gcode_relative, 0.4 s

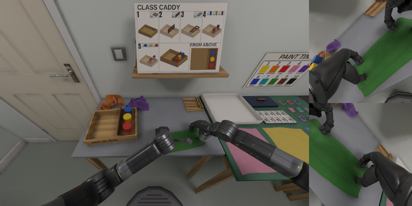R 434 -252 17, 3 2 -100, 93 38 3, 39, tips 16 20 124, 24 74 125, 6 74 125, -10 41 61, -21 40 55. L 395 -62 16, 2 -1 -100, -100 3 -2, 37, tips 16 -20 124, 24 -71 125, 6 -72 125, -10 -41 64, -21 -39 58. Base. Head 0 42. Camera 91 -2 612, 72 0 -70, 0 -100 0

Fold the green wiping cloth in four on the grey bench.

T1 G91 G1 X0.7 Y0.1 Z12.4 A-0.4 B-0.1 C-2.5 S37.6
T1 M100 (index) 0.0 -1.2 0.2
T1 M100 (ring) -0.8 0.6 1.9
T1 M100 (little) 0.0 0.4 0.5
T2 G91 G1 X0.6 Y-0.7 Z12.5 A0.0 B-0.8 C1.5 S38.8
T2 M100 (index) 0.0 -3.1 0.0
T2 M100 (middle) 0.0 -1.5 -0.4
T2 M100 (ring) 0.1 0.4 3.0
T2 M100 (little) -0.4 0.0 0.9
